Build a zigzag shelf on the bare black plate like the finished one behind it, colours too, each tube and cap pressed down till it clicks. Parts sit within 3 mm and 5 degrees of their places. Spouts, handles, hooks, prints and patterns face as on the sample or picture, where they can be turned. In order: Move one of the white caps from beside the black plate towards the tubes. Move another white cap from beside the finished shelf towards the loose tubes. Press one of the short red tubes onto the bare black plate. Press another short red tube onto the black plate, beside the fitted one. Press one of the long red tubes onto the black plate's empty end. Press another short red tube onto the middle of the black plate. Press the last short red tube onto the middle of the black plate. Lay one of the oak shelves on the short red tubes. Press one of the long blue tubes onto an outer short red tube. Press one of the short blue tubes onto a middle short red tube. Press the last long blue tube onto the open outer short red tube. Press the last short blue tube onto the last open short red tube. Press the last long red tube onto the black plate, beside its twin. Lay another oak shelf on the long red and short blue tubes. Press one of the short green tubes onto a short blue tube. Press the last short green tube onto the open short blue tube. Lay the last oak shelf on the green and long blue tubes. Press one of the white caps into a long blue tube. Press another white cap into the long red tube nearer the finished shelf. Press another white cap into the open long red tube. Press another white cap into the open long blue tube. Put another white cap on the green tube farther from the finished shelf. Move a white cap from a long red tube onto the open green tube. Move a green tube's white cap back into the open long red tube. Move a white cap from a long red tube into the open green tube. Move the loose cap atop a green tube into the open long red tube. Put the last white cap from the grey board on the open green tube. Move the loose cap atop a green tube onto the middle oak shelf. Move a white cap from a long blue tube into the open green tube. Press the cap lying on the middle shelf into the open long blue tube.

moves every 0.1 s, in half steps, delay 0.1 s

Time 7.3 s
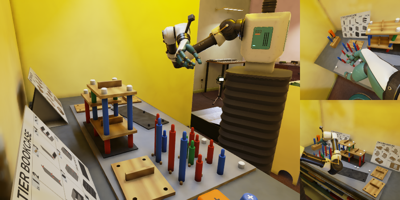C517 R551530467561555443422528444029t515524624i524569625m506569625r490541566l479539560e550536576

R438482467468546422500
R418486475466550419500
R401494486465554416500
R385504500462558412500
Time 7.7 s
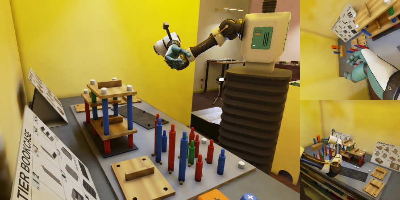C517 R535525460553503415432561460029t515524624i524569625m506569625r490541566l479539560e553540578

R372514516461560412500
R357524536457564410500
R350534554455566409500
R346542575448568410500
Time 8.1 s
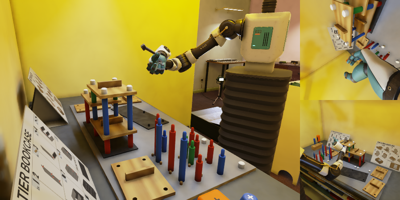C517 R504528465497458409465585461029t515524624i524569625m506569625r490541566l479539560e557544581

R350544593444570414500
R358546606437570417500
R371546617431568421500
R384544622424568426500
